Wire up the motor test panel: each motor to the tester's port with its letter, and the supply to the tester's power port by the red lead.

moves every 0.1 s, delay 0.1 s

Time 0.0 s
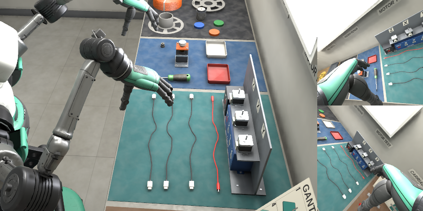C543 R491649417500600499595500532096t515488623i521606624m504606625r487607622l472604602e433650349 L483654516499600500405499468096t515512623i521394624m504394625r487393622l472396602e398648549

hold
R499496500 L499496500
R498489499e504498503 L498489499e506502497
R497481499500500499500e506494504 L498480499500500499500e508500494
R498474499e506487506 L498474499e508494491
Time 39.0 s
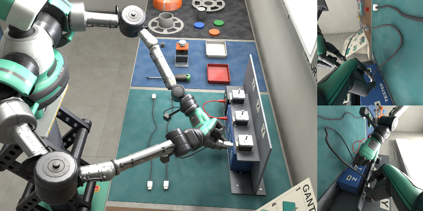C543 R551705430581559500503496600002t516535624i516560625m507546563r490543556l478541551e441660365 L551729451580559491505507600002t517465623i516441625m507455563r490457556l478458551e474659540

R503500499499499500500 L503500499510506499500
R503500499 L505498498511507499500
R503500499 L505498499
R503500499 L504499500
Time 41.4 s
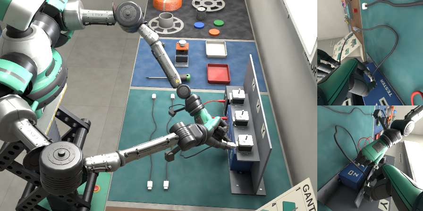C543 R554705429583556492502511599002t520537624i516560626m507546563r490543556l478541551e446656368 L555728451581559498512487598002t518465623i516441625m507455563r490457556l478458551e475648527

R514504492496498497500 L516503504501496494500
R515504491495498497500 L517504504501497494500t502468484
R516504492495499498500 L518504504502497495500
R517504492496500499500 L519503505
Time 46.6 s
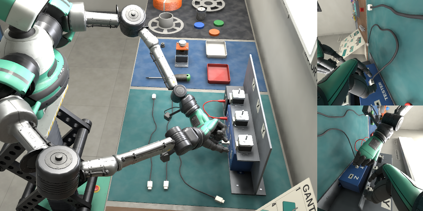C543 R552706429581559495506500600013t515528624i515567626m506544573r490540566l478539559e443655366 L552730452581559495506500600012t515473624i515434626m506457574r490460566l479461559e474657539

hold
hold
Li500501500
Lt500495500i501506500
hold
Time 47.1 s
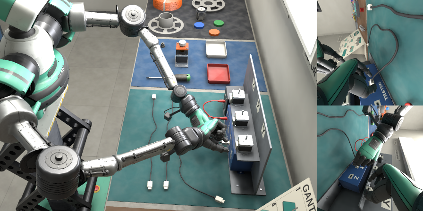C543 R552706429581559495506500600013t515528624i515567626m506544574r490540566l478539559e443655366 L552730452581559495506500600010t515472624i515436626m506457574r490460566l479461559e474657539

Lt500495500i501506500
Lt500495500i501506500
Li500506500
Lt499496500i500506500
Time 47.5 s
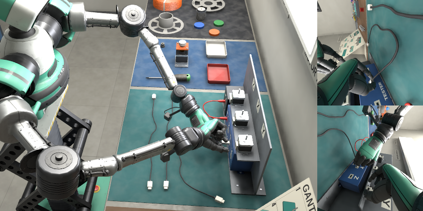C543 R552706429581559495506500600013t515528624i515567626m506544574r490540566l478539559e443655366 L552730452581559495506500600001t515466625i516443626m506457574r490460566l479461559e474657539

Lt500492498i501508497
Lt501490497i502510496m500500498r500499498l500499499
L501499500t501490497i502510496l500499498
L502498499501500500500t501490497i502509497m500500497
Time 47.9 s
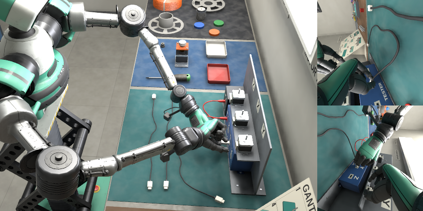C543 R551706429581559495506500600013t515528624i515567626m506544574r490540566l478539559e443655366 L551730452581559495507500600000t515463624i517446625m506457573r490459564l478460558e474657539

L503498499i501510497r500500498
L504498499501500500500t500488496i501511496m500499498l501500499
L506499500501500500500t501487496i502512496
R500500500 L507499501t501486495i502513495m500500499r499500499l500500499
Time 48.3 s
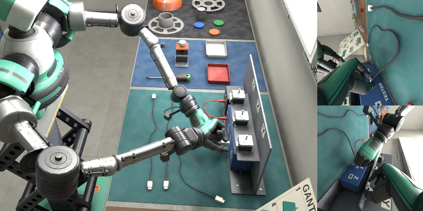C543 R551706429581559495506500600013t515528624i515567626m506544574r490540566l478539559e443655366 L551730451580559495507499600000t515464624i516447625m506456570r491459562l479460557e475656537

L507499501501500499500t501485495i502514495m500500499l500500499
L507499501t501483494i502515494r500499499l500500499
hold
Lt501480493i503517493m500500499r500500499l500500499
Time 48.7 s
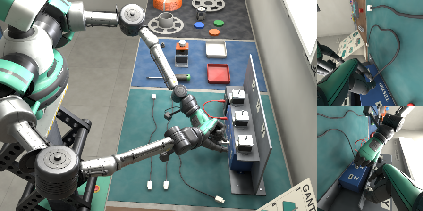C543 R551706429581559495506500600013t515528624i515567626m506544574r490540566l478539559e443655366 L552730451580559495508498600000t516464625i517448625m506456569r490459561l478460556e475655536

Lt501479492i503518492m500500498r500500499
Lt501478492i503519491l500499499
Lt501477491i502520490r500499499
L507499500t501476491i502521490m500500499
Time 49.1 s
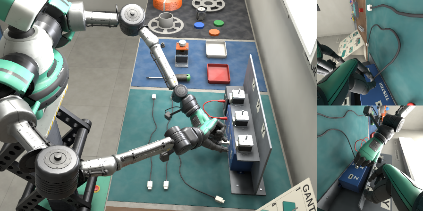C543 R551706429581559495506500600013t515528624i515567626m506544574r490540566l478539559e443655366 L552730451581559495507498600000t517464625i518449625m506456567r490459560l478460555e475655536

L508499499t501475490i503522489r500500499l501500499
L509498500t502474489i504523488r500500499
L510498501t502473489i504524488m500500499
L511499501t502472488i505525487r500500499l500500499
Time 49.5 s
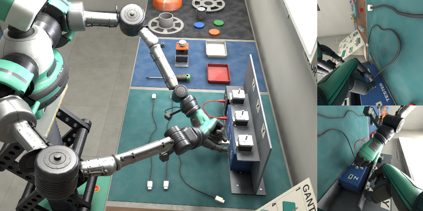C543 R551706429581559495506500600013t515528624i515567626m506544574r490540566l478539559e443655366 L552729451580559495508498600000t516464625i517449625m506456567r490458559l479459554e475655536

Lt502471487
Lt502470487i505526486m500500499
Lt503469486i506527485r499499499
Lt503468485i506528484m500499499l500499499
Lt503467484i506529483r500499499
Lt503466483i506530482m500499499
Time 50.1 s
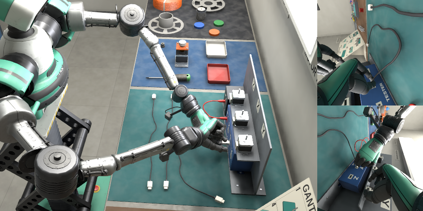C543 R551706429581559495506500600013t515528624i515567626m506544574r490540566l478539559e443655366 L552729451580559495508498600000t516464625i517449625m507455565r490458558l478459552e475655536

L510499501t503465483i506531482m500500499r500500499
L512499500t504464482i507532480l500500499
L513499500
L514499501t503463481i507533479m500500499r500499499
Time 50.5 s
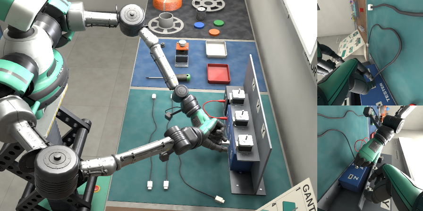C543 R551706429581559495506500600013t515528624i515567626m506544574r490540566l478539559e443655366 L552729451580559495508498600000t517464625i517449625m507455564r490458557l478458552e475655535

L514499502
hold
hold
L515499502
L516498502
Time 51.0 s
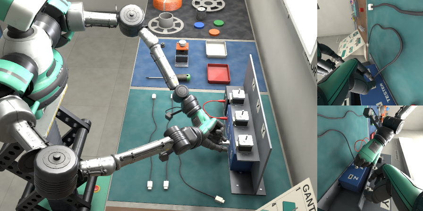C543 R551706429581558495506500600013t515528624i515567626m506544574r490540566l478539559e443655366 L552729450580560495508498600000t517463624i517449625m507455563r490457556l478458551e475655534

L515499502
L516499502
hold
hold
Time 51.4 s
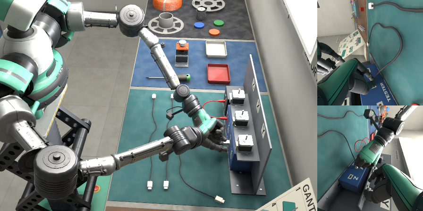C543 R550706429581558495506500600013t515528624i515567626m506544574r490540566l478539559e443655366 L553729450580560495508498600000t517463624i517449625m507455563r490457556l478458551e475655534

hold
L513499502
L509499502500499499500
L506500501
L503500501
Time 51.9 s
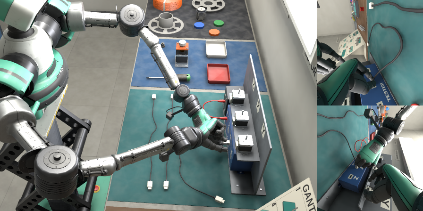C543 R551706429581559495506500600013t515528624i515567626m506544574r490540566l478539559e443655366 L553729450580560495507498600000t517463624i517449625m507455563r490457556l478458551e475655535

L500500501500500500500
L498500500
L498500500500501500500
L498500500t503466483i507531482
